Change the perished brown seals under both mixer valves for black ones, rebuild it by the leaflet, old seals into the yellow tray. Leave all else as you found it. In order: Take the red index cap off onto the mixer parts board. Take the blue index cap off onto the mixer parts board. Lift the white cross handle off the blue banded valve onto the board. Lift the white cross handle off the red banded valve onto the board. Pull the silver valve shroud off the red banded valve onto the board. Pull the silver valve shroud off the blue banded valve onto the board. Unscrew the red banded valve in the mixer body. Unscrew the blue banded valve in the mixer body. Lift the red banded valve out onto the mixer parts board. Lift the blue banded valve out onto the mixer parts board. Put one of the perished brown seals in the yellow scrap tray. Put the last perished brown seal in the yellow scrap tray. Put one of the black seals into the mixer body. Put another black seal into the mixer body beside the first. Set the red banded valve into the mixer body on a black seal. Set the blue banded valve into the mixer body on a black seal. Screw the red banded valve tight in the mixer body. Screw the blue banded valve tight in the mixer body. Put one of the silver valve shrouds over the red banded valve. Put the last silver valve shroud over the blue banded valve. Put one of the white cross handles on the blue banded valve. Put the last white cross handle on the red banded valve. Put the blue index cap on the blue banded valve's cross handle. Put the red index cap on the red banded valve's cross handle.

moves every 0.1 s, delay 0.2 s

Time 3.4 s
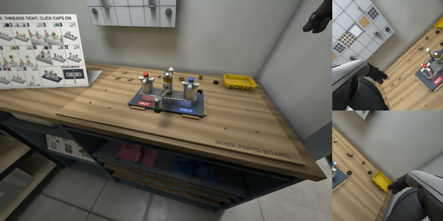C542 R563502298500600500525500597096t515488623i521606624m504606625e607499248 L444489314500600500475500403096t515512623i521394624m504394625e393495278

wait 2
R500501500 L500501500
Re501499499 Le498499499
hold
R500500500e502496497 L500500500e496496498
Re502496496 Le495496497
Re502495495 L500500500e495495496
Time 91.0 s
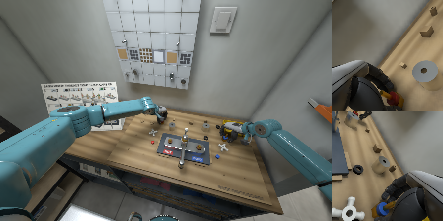C542 R586631342500600500464500593038t514520624i524574626m506573625e612579250 L494631375501600500452500413038t515479624i524426625m506426625e424565313

R497473500 L497473500t500499500i500501500m500501500
R481479498 L482479497
R464484496500501500500 L465484494t500498500i500502500m500502500
R454486495 L456487492500500500500t500496500
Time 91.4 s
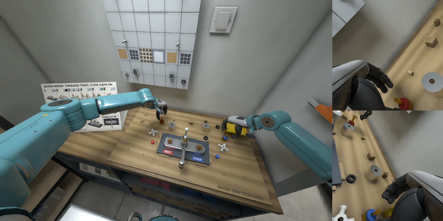C542 R586619342500600500464500593042t515518624i524575626m506575625e614575251 L494619375501600500451500413042t515482624i524425625m506424625e421560314

R451486494500501500500 L455487492t500499500i500502500m500502500
R452486494500502500500e487501515 L463490493t500497500
R452486495500502500500i500499500 L473492495t500501500
R451486495 L486496497
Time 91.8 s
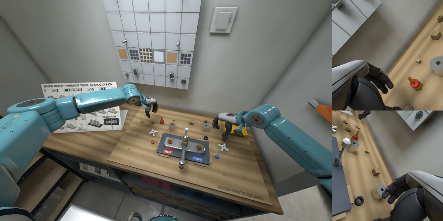C542 R571614340500600500465500594042t515518624i524575626m506575625e611576255 L479614372500600500452501413038t515479624i524426625m506426625e406556308

R451486494500501500500 Lt500501500
R452485495500502500500
R452486495t500501500m501499500
R451489495500501500500
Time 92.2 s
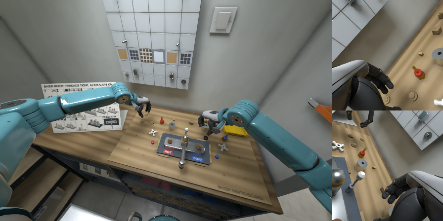C542 R547607338500600500468500595041t515518624i524574626m506575625e603577263 L469611370500600500451500413037t515479624i524427625m506427625e400554305

R450494494500502500500
R450499494500502500500
R452505494
R460519495500501500500e472507507
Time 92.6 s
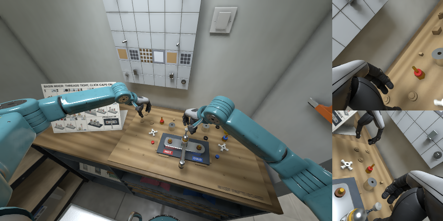C542 R526602335500600500471500596040t515519624i524574626m507574625e589578272 L470611370500600500451500413037t515479624i524427625m506427625e400554305

R469533496e479512499
R482535498e487514494
R492528499e495512493
R498516499e499507495 L500500500
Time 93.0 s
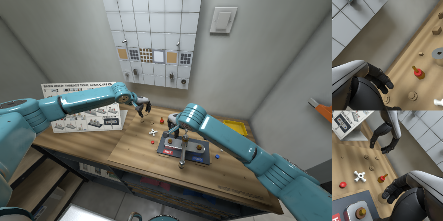C542 R510608333500600500472501596040t515519624i524574626m507574625e577581275 L470611370500600500451500413037t515479624i524427625m506427625e400554305

R500506500e501502498
hold
R501500500500501500500
hold
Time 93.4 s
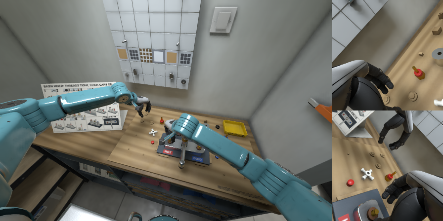C542 R506617333500600500472500596040t515519624i524574626m507574625e575584273 L469611370500600500451500413037t515479624i524427625m506427625e400554305

hold
hold
Rt500497501i499505501m499496498
Rt500487502i497514502m498483488
Rt500479501i496525500m499471468
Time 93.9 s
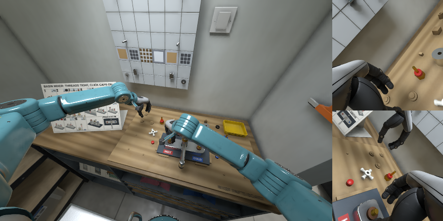C542 R507617333500600500473500596040t515519624i524574626m507574625e575584273 L469611370500600500451500413037t515479624i524427625m506427625e400554305

Rt500477499i494522498m500475458
Rt500480497i495514497m501486463
Ri495509497m501497480
Rm500499492
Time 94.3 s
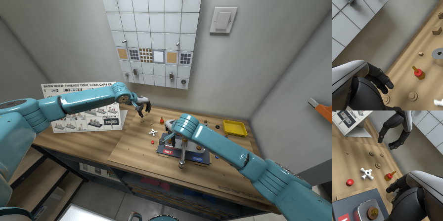C542 R507617333500600500473500596060t515497625i519599626m506545589e575584273 L469611370500600500451500413037t515479624i524427625m506427625e400554305

Rm500500497
hold
Rt500502501i500497501 L501500500500501500500i500499500m500499500
R500502500t500504501i500495501 L510503502500505500500
R500504500t500507501i500493502 L520506504500509500500t500501500e515500510
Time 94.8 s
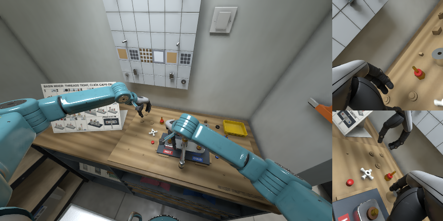C542 R507617333500600500473500596071t515488623i515606624m506543575e575584273 L469611370500600500451500413037t515479624i524427625m506427625e400554305

R500504500t500508501i500492501 L528509506500513500500i500499500m500499500
R500504500t500508500i500491500 L533509507500515500500t500502500i500499500m500499500
R500504500t500510500i500489496 L535510507500516500500i500499500m500499500
R500504500i500490491 L534510506500516500500t500502500i500499500m500499500
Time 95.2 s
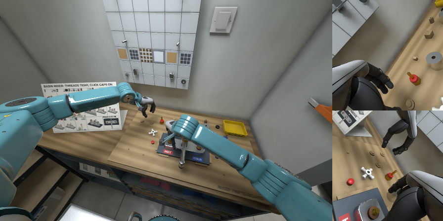C542 R507619333500600500473500596062t515494624i515599625m506544575e575584273 L477613372500600500441500419038t515480624i524426625m506426625e405554309

R500504500t500504498i500493492 L529510506501514500500m500499500
R500504500t500505494i500494490 L522509504501511500500
R500504500t501510486i501491490 L512505502
R500505500t501511483i501494491 L504501501
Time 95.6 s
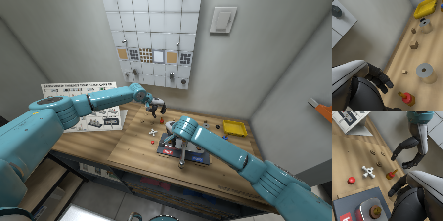C542 R507620333500600500473500596045t515504624i515585618m506544575e575585272 L491618374500600500424500435041t515481624i524425625m506425625e418558314

R500511500t500509487i500497495
R500517500t500506494i500498499
R500519500t500503498i500496500
R500517500t500501499i500499500
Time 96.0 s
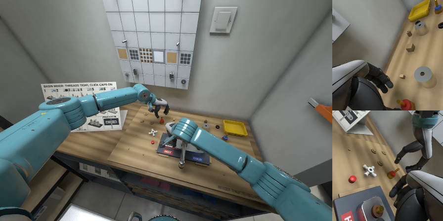C542 R507622333500600500473500596030t517515610i516577608m506544575e575586271 L494619375500600500421500438042t515482624i524425625m506425625e421559314

R500510500t500503499i500497499m500500498
Rt500501500i500499500m500500499
Rt500501500i500497499
R500500500i500498500m500500501
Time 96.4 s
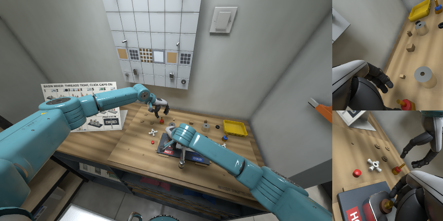C542 R507630333500600500473500596025t516519606i516575608m506544574e574589269 L494619375500600500421500438042t515482624i524425625m506425625e421559314

Rt501503500i501495500
hold
Rt501504500i501495500
Rt500504500i500495500
Ri500495500
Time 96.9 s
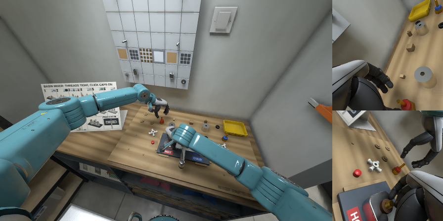C542 R507630333500600500473500596021t517521606i517570607m506544574e574589269 L494619375500600500421500438042t515482624i524425625m506425625e421559314

Rt500503500i500495500
Rt501503500i501495500
Rt501503500i501495500
Rt500499500i500499500
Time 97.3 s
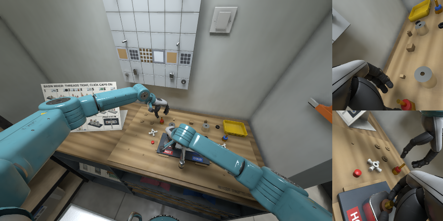C542 R507630333500600500473500596013t517526606i518565608m506544574e574589269 L494619375500600500421500438042t515482624i524425625m506425625e421559314

Rt500501499i500498499m500500499
Rt500504498i501496497m500500497
Rt500505498i501495497
Rm500500497
Rt500505498i501493498m500500497
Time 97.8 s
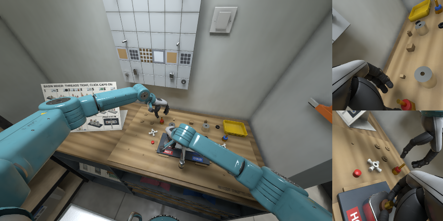C542 R507630333500600500473500596010t517528606i518562608m506544572e574589269 L494619375500600500421500438042t515482624i524425625m506425625e421559314

Rm500500497
Rm500500497
R500499500
R500493500m500500497
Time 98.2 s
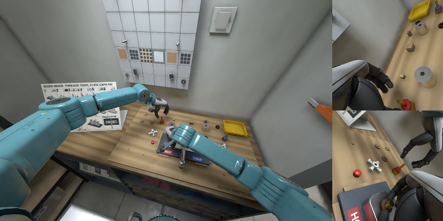C542 R506630333500600500473500596009t517529607i518563608m506544569e574589269 L494619375500600500421500438042t515482624i524425625m506425625e421559314

R500484501
R500479501m500500497
R500477500
R500476500m500501498
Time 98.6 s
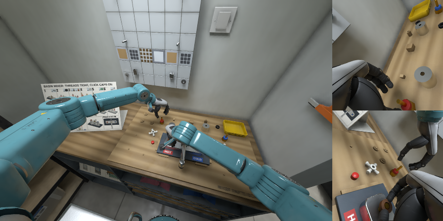C542 R507625333500600500473500596009t517529607i518563608m506544566e575588270 L494619375500600500421500438042t515482624i524425625m506425625e421559314

R502476500
R514472503500504500500e509487507
R529470507500510500500
R541475511500515500500
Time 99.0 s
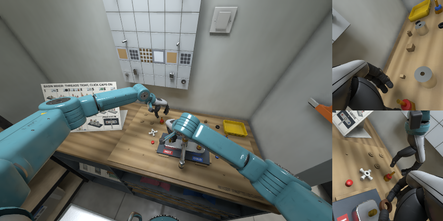C542 R508615333500600500474500596009t517529607i518563608m506545564e575584273 L494619375500600500421500438042t515482624i524425625m506425625e421559314

R548486512500518500500
R552496513500519500500
R553504513500519500500
R554510513499519500500e521500490
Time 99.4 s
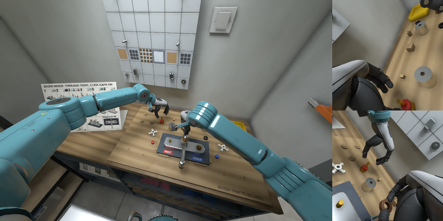C542 R526606338500600500496500600010t517529607i518563608m506545563e583580273 L494619375500600500421500438042t515482624i524425625m506425625e421559314

R553514513499519500500e519499490
R553514513500519499500
R553514513501519499500
R552514513500519499500
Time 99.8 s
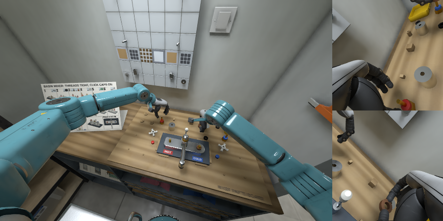C542 R546610343499600499521501598009t517529607i518563608m506545563e592580269 L494619375500600500421500438042t515482624i524425625m506425625e421559314

R553514513500519500500
R553514513500519500500
R553514512500519499500
R552514513501519499500e504494502
